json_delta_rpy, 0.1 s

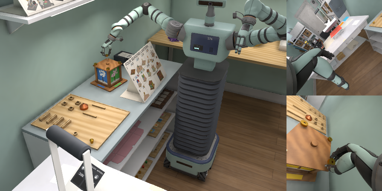R 256 -674 194, 0 0 -100, 81 -58 0, 17, tips 13 24 104, 20 54 105, 5 54 105. L 470 259 512, 0 0 -100, -100 0 0, 81, tips 13 10 103, 18 -89 104, 3 -90 105. Base. Camera 1768 380 1036, -75 -37 -55, -45 90 0

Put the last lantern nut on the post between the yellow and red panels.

{"right": {"position": {"x": -1.3, "y": -0.1, "z": -2.7}, "grip": 0.03}}
